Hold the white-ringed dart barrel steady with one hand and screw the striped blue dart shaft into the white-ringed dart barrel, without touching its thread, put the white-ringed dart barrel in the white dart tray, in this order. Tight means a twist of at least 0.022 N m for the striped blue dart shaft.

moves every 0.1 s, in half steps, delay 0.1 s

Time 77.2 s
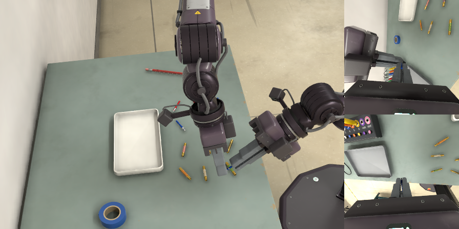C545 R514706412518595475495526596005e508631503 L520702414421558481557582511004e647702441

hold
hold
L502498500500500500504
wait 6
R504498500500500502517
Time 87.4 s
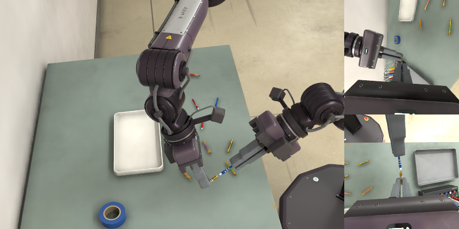C545 R505713410533592478506475403005e512637492 L519702414420557481556582511003e647702441

L500502500502502502500e494500496
L498500500
hold
L500500500
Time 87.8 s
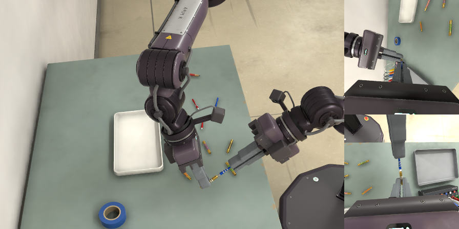C545 R505713410533592478506475403005e512637492 L519703414420557484556582511003e647702441

L500502500
L498500500
L500500500498502498500
L502498500486510497500
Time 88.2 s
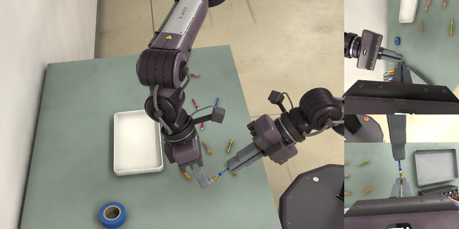C545 R505713410533592478506475403005e512637492 L518704413419557484556582511003e646702441

L502498500476518495500
R504498502502500500500 L502498500472520493500
L502500500470520493500
L502500500470522493500
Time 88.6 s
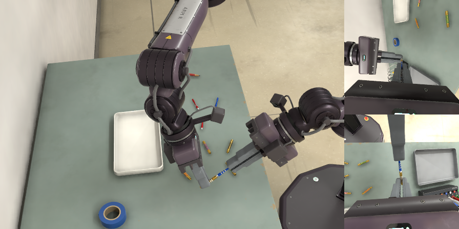C545 R505713410533592479506476403005e512637492 L518704413420558484560580492003e647701436

L502498500470522493500
R504498502 L502498502470522493500
L502498500470522493500
L502498500472520493500
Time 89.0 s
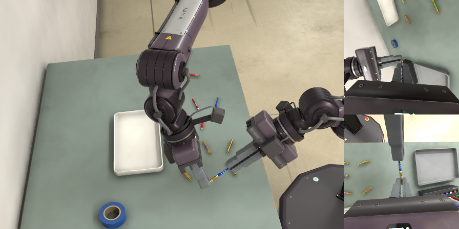C545 R505713410533592479506476403005e512637492 L518704413421558483560571463003e647700429

L502498500472520493500
L502498502470522495500
L502498502472520495500
L504498502484512497500
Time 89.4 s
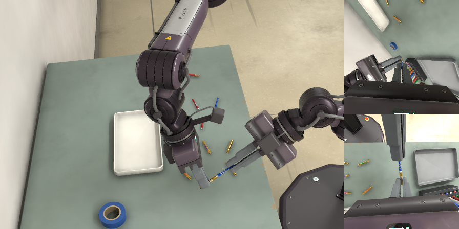C545 R505713410533592479506476403005e512637492 L518704413421559483555557439003e648698422

hold
L502498500
L502498500500500500500
L502498500494504498500
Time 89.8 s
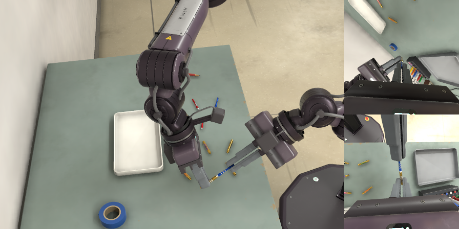C545 R505713410533592479506476403005e512637492 L518704413421559483553551432003e648697419

L502498502464528494500
L502498502431552487500e496458424
L502498500417562484500
L504498500415564482500
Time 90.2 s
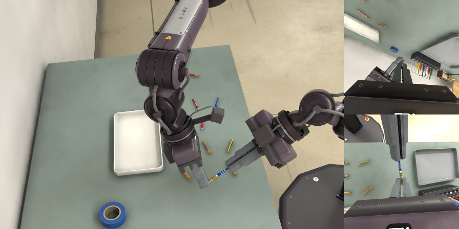C545 R505713410533592479506476403005e512637492 L518704413421559483534518408003e648692411

L504498502415564482500
L502498502415564482500
L502498502415564482500
L502498502415564482500
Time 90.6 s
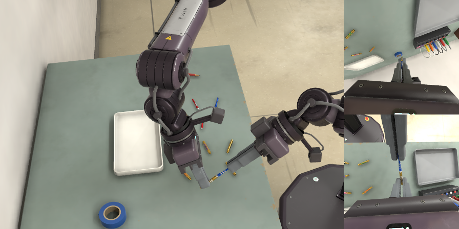C545 R505713410533592479506476403005e512637492 L518704413421559483491461409003e646679395

L504500500415564482500
L504498500417562482500e476422463
L502498502417562482500
L502498502415564482500
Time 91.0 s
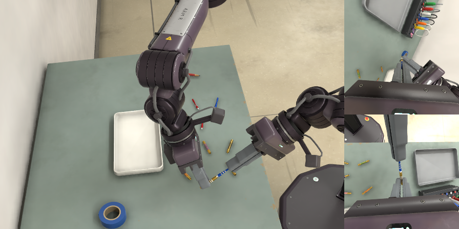C545 R505713410533592479506476403005e512637492 L518704413421559483446420475003e642662385

L502498502415564482500
L502498502415564482500
L502498500415564482500
L504498500417564482500e470424505
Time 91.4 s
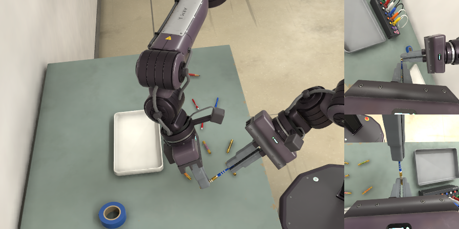C545 R505713410533592479506476403005e512637492 L518704413421559483443439555003e636646382

L504498502415562482500
L502498502415562484500
L502498502415564482500
L502496502415564482500e463422532
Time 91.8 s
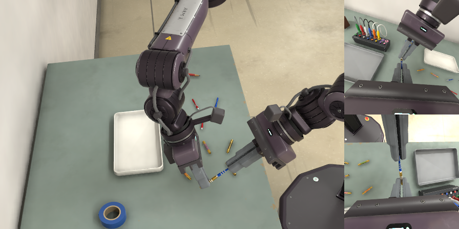C545 R505713410533592479506476403005e512637492 L518704413421559483471490595003e629629384

L502498502415564482500
L502498502415564482500e472448533
L502498500417564482500e487476517
L504498500417564482500e496496504
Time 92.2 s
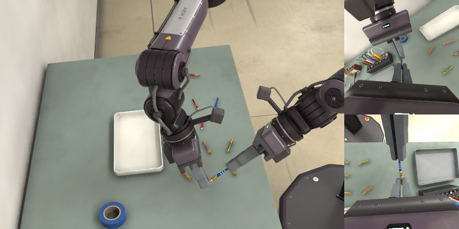C545 R505713410533592479506476403005e512637492 L517704413421559482521553582003e622613391

L504498500415564482500e496502502
L502498502415564484500e490492510
L502498504415564482500
L502498504415564482500
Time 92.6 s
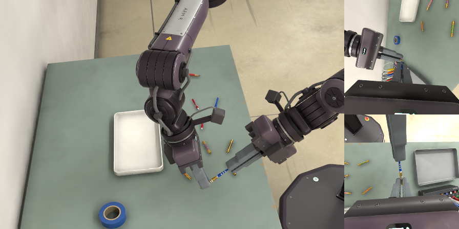C545 R505713410533592479506476403005e512637492 L518704413421558483559581505003e621611393

L502498504415564482500
L502498502421558484510
L504498500451534490508
L504498498486512497500
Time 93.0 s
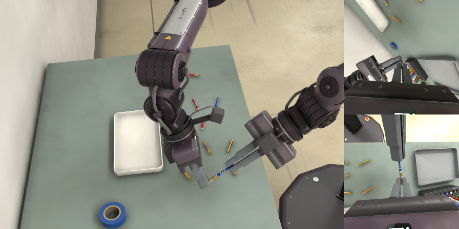C545 R505713410533592479506476403005e512637492 L517704414421558483554554436003e613599407

hold
hold
L502498500500498500500
L502498502506494502500
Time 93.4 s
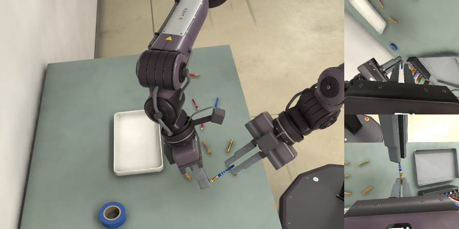C545 R505713410533592479506476403005e512637492 L518704413421559483553553433011e613598408

L502498504536474508500
L504498502569450515500
L504500496583438516500
L504500498585436518500
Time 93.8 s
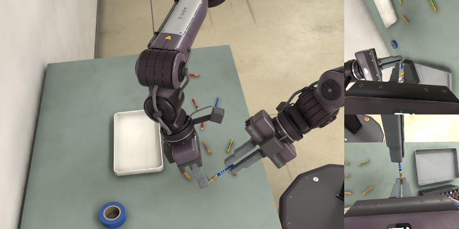C545 R505713410533592479506476403005e512637492 L517704414421559483560570462011e616603401

L502498500583436518500
L502498502583438518500
L502498502585438518500
L504498502585438518500
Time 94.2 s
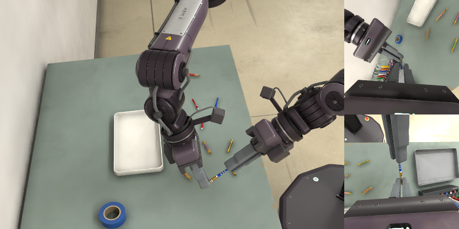C545 R505713410533592479506476403005e512637492 L517704413421559483544574551011e624617389

L504498500583438518500
L502498500583436520500
L502498500585436520500
L502498502585438518500
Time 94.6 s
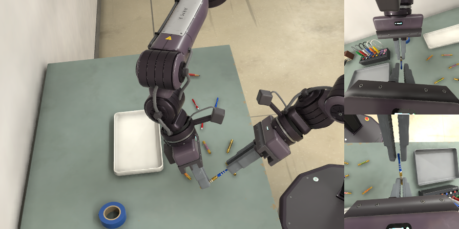C545 R505713410533592479506476403005e512637492 L517704413421559483498526597011e632634382

L502498500583438518500
L502498500583438518500
L502500500585438518500
L502498502585436518500
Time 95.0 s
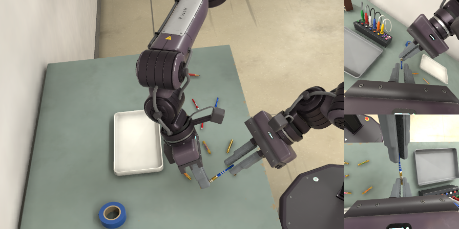C545 R505713410533592479506476403005e512637492 L517704413421559483454461580011e638651383

L504498500583436518500
L502498502583438520500
L502498502583438520500
L502498502585438518500
